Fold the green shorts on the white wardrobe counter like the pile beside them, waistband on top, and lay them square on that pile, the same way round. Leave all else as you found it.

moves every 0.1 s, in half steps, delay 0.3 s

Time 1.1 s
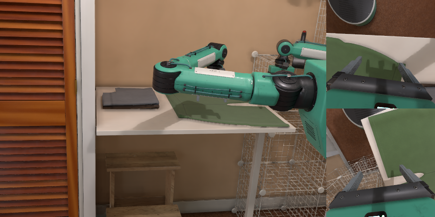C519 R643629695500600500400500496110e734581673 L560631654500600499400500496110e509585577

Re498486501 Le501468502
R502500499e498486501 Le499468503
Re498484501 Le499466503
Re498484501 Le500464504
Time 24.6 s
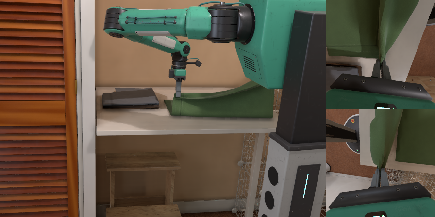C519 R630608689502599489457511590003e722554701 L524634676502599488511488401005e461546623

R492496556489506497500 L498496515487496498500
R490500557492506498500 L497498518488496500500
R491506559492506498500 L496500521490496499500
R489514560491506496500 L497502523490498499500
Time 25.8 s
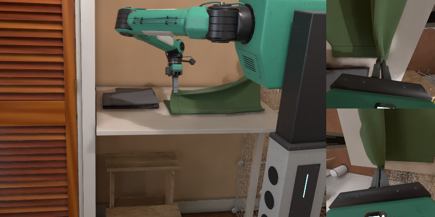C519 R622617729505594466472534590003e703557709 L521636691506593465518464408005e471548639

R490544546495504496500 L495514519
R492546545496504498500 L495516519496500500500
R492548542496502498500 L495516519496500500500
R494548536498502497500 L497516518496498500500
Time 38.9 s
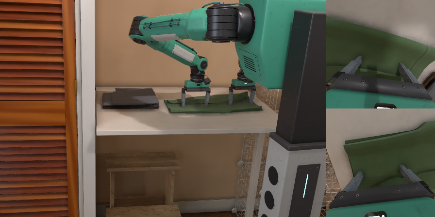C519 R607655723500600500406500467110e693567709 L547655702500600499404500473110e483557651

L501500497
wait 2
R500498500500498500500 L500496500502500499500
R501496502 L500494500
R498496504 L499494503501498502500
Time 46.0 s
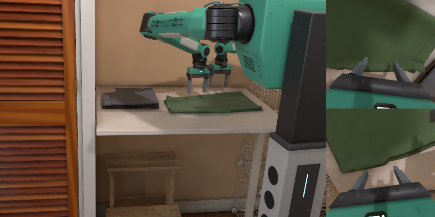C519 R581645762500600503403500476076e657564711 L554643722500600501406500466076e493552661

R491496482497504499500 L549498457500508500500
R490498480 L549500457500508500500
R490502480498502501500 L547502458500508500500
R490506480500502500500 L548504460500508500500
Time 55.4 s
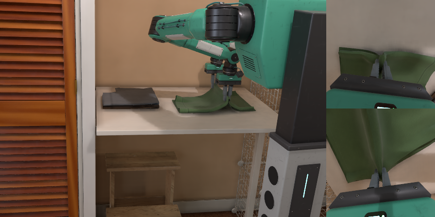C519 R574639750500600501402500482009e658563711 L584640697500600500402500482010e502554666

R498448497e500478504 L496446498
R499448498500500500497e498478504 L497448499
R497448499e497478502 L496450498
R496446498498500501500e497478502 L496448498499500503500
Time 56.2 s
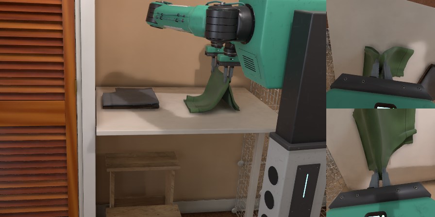C519 R573615750499600500402499482009e659552714 L582616697499600500402499482010e498540666

R487446498499500503500e484478500 L487446498499500505500
R485448498498500504500e483482499 L485448498
R483452499499500505500e481482500 L485452498499500503500
R483456499 L484456496499500503500
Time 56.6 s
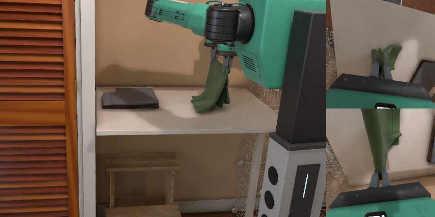C519 R570605750497600500402497482009e658546714 L580606697496600499402496482010e497533665

R482460497499500503500 L482460497500500504500
R479464496499500505500 L480466498499500505500
R477470497500500507497 L477470497498500508500
R475472496499500510500 L473472497499500510500
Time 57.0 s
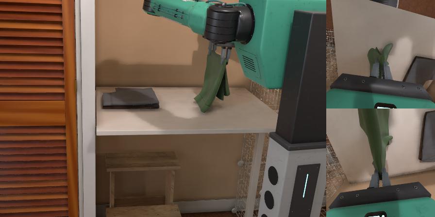C519 R565595750494600498402494482009e655542714 L575595697493600499402493482010e494527662

R470472497498500513500 L469474495497500511500
R465474495498500513500 L465474495497500511500
R461476493499500510500 L462476495498500513500
R456478493499500510500 L456476493498500513500
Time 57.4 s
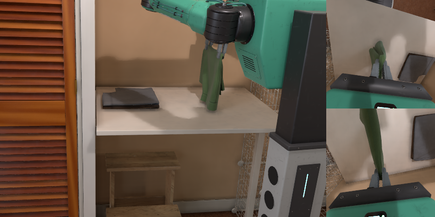C519 R560590750488599497402487482009e653540713 L569590697487599497403487482010e493523660

R455478494498500513497 L454478493497500511500
R452480494498500513500 L452480494497500511500e482482481
R449482493499500510500 L449482493498500513500
R451484492499500510500e452490486 L452484494499500510500
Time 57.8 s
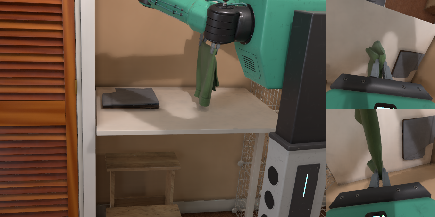C519 R550585749479598496404479482009e647540712 L560586696479598496404479482010e489520657

R454486493499500510500 L452486494499500510500
R460488496499502510500 L459490494498500508500
R465492495501502509497 L465492495498500508500
R472494496500500507500 L472494496500500507500
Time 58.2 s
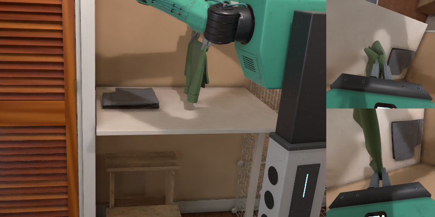C519 R539582748473596494406472482009e638539709 L549583696472596495406471483010e485517652

R476494495 L476496495499500505500
R484496496500500504500 L484496496
R491496496 L489496497499500503500
R499496498
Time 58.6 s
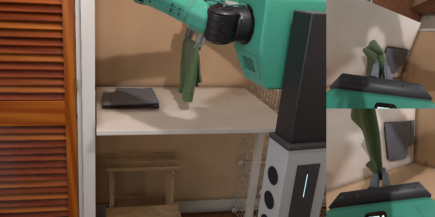C519 R532581747468595494407468483009e632539707 L541582695467594493407467483010e482516649

hold
L503498498
hold
R502498496
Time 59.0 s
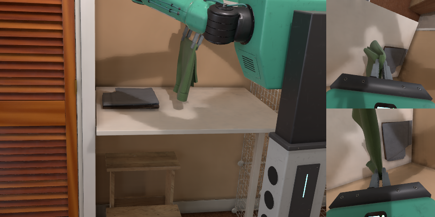C519 R530581747467594494407467483009e630539706 L540582695466594493408466483010e481516648

hold
L505496497
hold
hold
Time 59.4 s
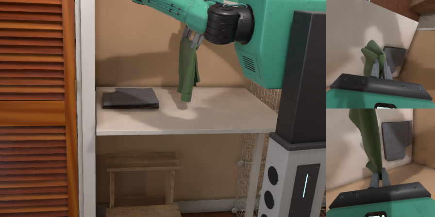C519 R530581747467594494407467483009e630539706 L539582695467594493408466483010e481516648

hold
hold
hold
hold
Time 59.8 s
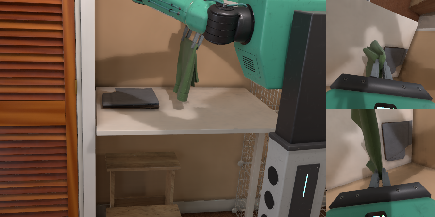C519 R530581747467594494407467483009e630539706 L540582695467594493408466483010e481516648

hold
hold
hold
hold
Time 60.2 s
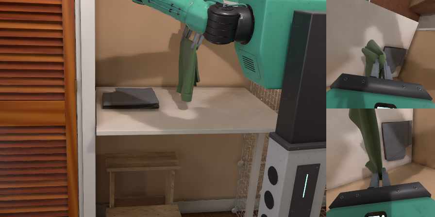C519 R530581747467594494407467483009e630539706 L540582695467594493408466483010e481516648

hold
hold
hold
hold
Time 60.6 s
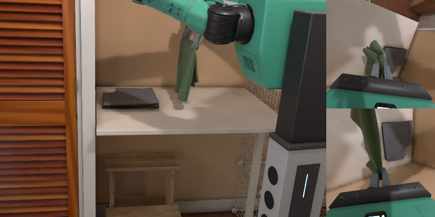C519 R530581747467594494407467483009e630539706 L540582695467594493408466483010e481516648

hold
hold
hold
hold
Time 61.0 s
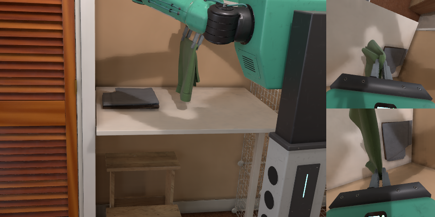C519 R530581747467594494407467483009e630539706 L540582695467594493408466483010e481516648

hold
hold
hold
R506496499
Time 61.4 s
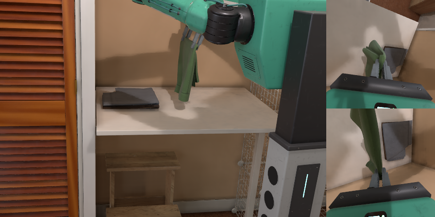C519 R530581747467594494407467483009e630539706 L540582695467594493408466483010e481516648

R509496499 L506498499 B500500501
R512496500 L510498501501502502500 B500500502
R514498501498502501500 L513496502 B501501504
R518498503498504501500 L515496502500502500500 B501501506
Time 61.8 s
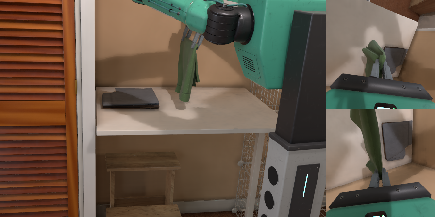C519 R530581747467594494407467483009e631539706 L540582695467594493408466483010e481516648

R521498504 L516498504500502500500e512494512 B501501507
R526496505501504502500 L519498505500504500500 B501502508
R533496508501504502500 L524496505500504500500 B502502510
R536498509500504500500 L526498505500504500500 B502502512
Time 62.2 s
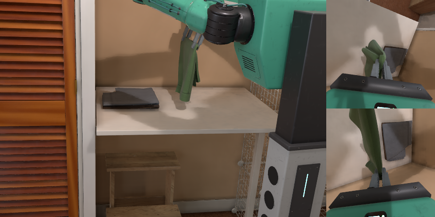C519 R530581747467594493407466483009e632540708 L540582695466594493408466483010e482516648

R538498510500506500500 L527498510500506500500 B502502513
R542496512500506500500 L529496510500506500500 B502503513
R544496511500506500500 L534496510500506500500 B503503515
R547496512500506500500e536498514 L537498511500506500500 B503503516
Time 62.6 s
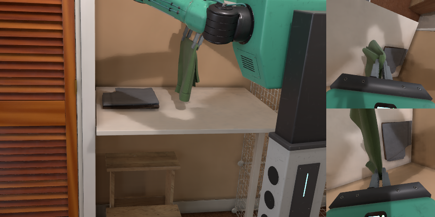C519 R530582747467594494407466483009e634541712 L540582695466594493408466483010e482515648

R550498514500508500500 L538498513500508500500 B503503517
R554496517500508500500 L540498513501508502500 B503503519
R558498515500508500500 L542496512501508502500 B503503520
R559496516500508500500 L543496514500508500500 B503503520
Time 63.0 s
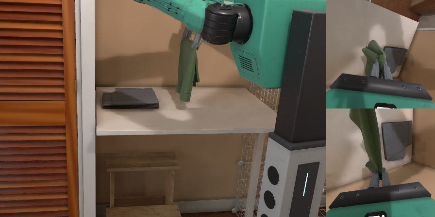C519 R530581747467594494407466483009e636541718 L540582695467594493407466484010e482515647

R561496517500508500500 L546498515500508500500 B503504521
R562496519500508500500 L546498515500508500500e536498530 B504504522
R562498519500510500500e556500511 L546498515500510500500e535496528 B504504523
R565498519500510500500e557498510 L547498516500510500500e536500530 B504504523
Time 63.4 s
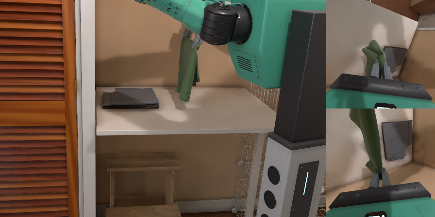C519 R531581747467594494407466483009e638542723 L541582695466594493408465483010e484515646

R568498520500510500500e557502510 L550498517500510500500e537504531 B504504523
R568496520500510500500e558506507 L550496517502510499500e536504530 B504505524
R568498520498510501500e558506507 L550496517502510499500e539502530 B504505525
R567498518500508500500 L549498515500510500500 B504504525
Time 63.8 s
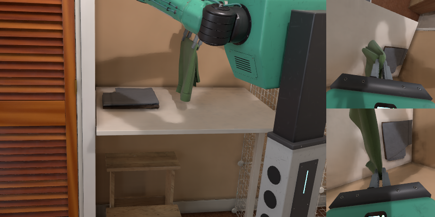C519 R531581748467594494407466483009e640542729 L541582695466594493408465484010e485515645

R567498518500510500500 L550498517500510500500 B504504525
R571496521500510500500 L552498518500510500500 B504504525
R568496520500510500500 L550498517500510500500 B504504524
R567496518500510500500 L549498515500510500500 B504505524
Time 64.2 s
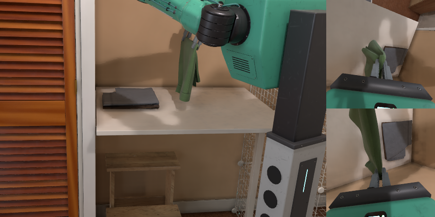C519 R530581747466594494408466483009e640543734 L540582695466594493408466484010e486515643

R567498518499510498500e555496502 L549498515502510499500 B504505524
R564498518499508498500 L546498515502510499500 B504504524
R561496517500508500500 L545496513500508500500e539498526 B504504523
R562496519500510500500 L546496515500508500500 B504504523
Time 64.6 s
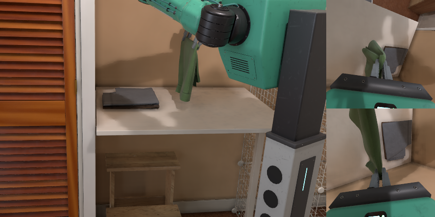C519 R531582747467594494407466483009e641543737 L541582695466594493407466484010e488516640

R562496519500510500500 L546498515501510502500 B503504522
R559498516500508500500 L543498514501510502500 B503504521
R557498513500508500500 L541498510500508500500 B504504521
R552496513500508500500 L538498510502506499500 B504503520
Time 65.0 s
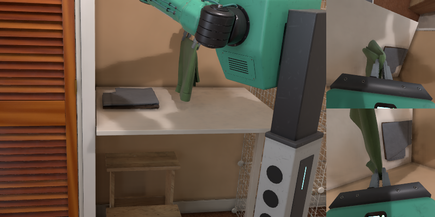C519 R531581748467594494407466483009e641543740 L540582695466594493408465484010e490516638

R549498515500508500500 L535498512502508499500 B503503519
R550498514500506500500 L535498512500508500500 B503503518
R547496512500506500500 L536496509500506500500 B503503517
R543496509500506500500 L533496508500506500500 B502503515
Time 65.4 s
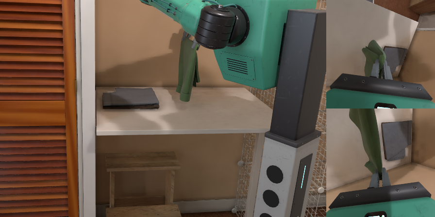C519 R530582748466594494407466483009e641544742 L540582695466594494408466483010e491516636

R538496510500506500500 L527498507500506500500 B502503514
R536496509500506500500 L526498505500506500500e522500513 B502502513
R530496508500504500500 L522498506e521496511 B502502512
R527498507500504500500 L520498507500504500500 B502502510
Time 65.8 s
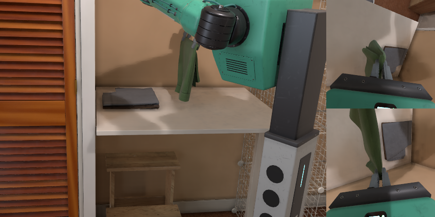C519 R530581747466594494408466483009e641544743 L540582695466594493408465483010e492517634

R524498505500504500500 L519498505 B502502509
R520496502 L515496502500502500500 B501501507
R517496501500502500500 L512496500500502500500 B501501506
R514496501 L511496498 B501501505
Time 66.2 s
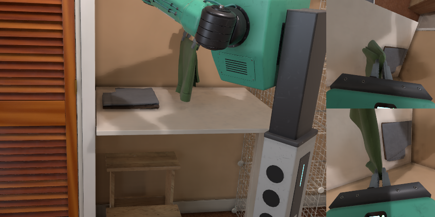C519 R530582747466594493408466483009e641544743 L540582695466594493408465483010e494516633

R507496500502502499500 L506498499503502501500
hold
L501498497500500500500
R502498496
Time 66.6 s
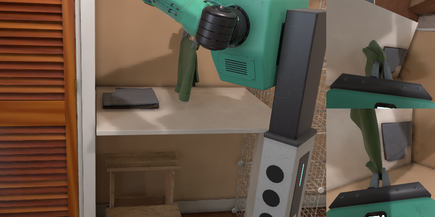C519 R530581747467594494407466483009e640543743 L540582695466594494408466483010e494517633

L501496495
hold
R500496496
hold
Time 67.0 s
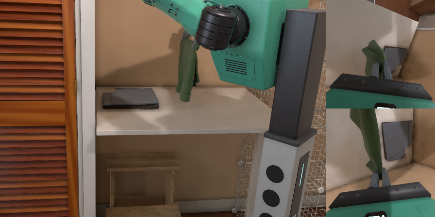C519 R530582747467594494407466483009e640543743 L540582695466594493408466483010e494517633

L501498497
hold
hold
hold
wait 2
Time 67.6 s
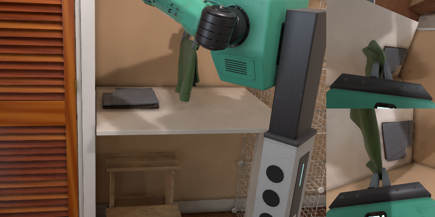C519 R530581747467594494407467483009e640543743 L540582695466594493408466483010e494517633

R497496495 L495498496
R492496495 L491496496
R486496497501500502500 L488496495
R483496499499500503500 L484496496499500503500
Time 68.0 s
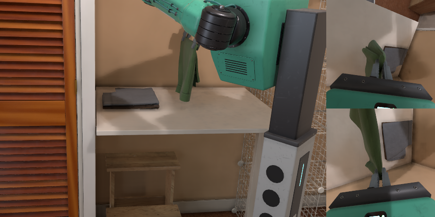C519 R530581747467594494407466483009e640543743 L540582695466594493408466483010e494517632

R480496498 L479496496
R476494495499500503500 L477494497499500503500
R472494496500500504500 L472494496500500504500
R469494495 L466494494
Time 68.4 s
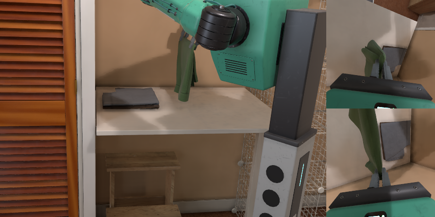C519 R526581747466594493408465483009e637544744 L536582695465594493408465483010e492516631

R465494495500500504500 L465494495499500503500
R460492496500500504500 L460494496499500503500
R459494497500502504500 L456494496499500505500
R453494495499500505500 L455494494500500507500
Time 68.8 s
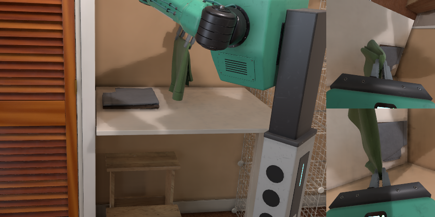C519 R519581747464593493409463483009e631544744 L529581695463593493409463483010e489516629

R450494495500500507500 L450494495
R447492497500500507500 L446494495499500505500e480494482
R443492494500500507500 L443494494499500505500e484492484
R441494495500500507500 L441494495500500507500e484492484
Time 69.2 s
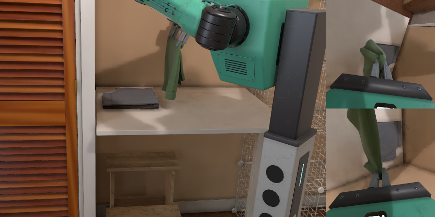C519 R509580747460591493410460483009e623545745 L519580695460591493410459483010e484515626

R441494495500502507500 L440494494500500507497
R441494495500502507500 L440494494500500507497
R440494494500500507500 L442496493500500507497
R440494494500500507500e448498491 L440494494500500507497
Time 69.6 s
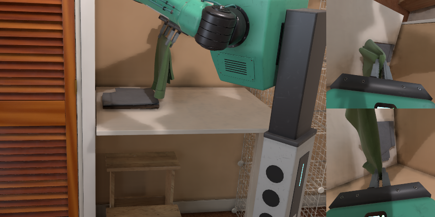C519 R496579747456589492412455484009e613546744 L506580694456589492412455484009e480513622

R443494494500500507500 L442494493500500507497
R445494493500500507500 L442496493500500507497
R445496493500500507500 L445496493498502508497
R443496494500502507500 L445496493497500507497
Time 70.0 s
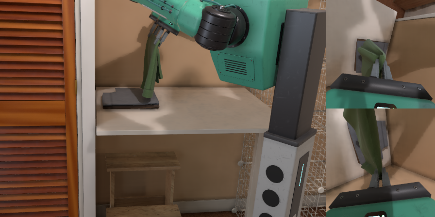C519 R483579746452587491414451484009e602546742 L493579694451587491414451484009e476513618

R445496493501502509500 L445496493500500507497e491496489
R447496492501500509500 L445496493500500507497
R448496494500500507500 L447494492500500507497
R448496494498500508500 L448496491500500507497
